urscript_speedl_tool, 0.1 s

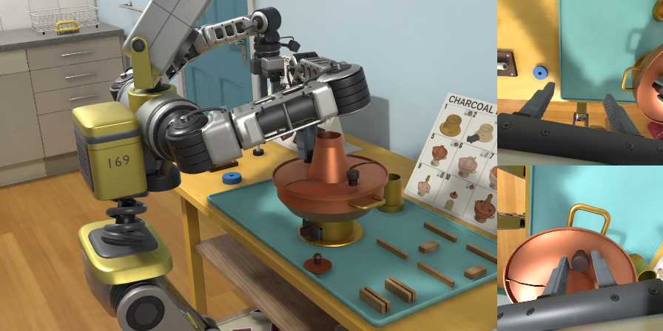R 111 526 1468, 0 100 0, 57 0 82, 36. L 30 443 1651, 0 100 0, 33 0 -94, 79. Base. Camera 712, -2 35 94, 100 6 0

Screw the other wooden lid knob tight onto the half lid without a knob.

speedl(in_tool([0.000, 0.000, 0.000, 0.00, -0.01, -0.04]), a=5) # right
rq_move(171) # right
speedl(in_tool([0.000, 0.000, 0.000, 0.00, 0.00, 0.00]), a=5) # left
rq_move(73) # left
set_base([0.000, 0.000, 0.00])
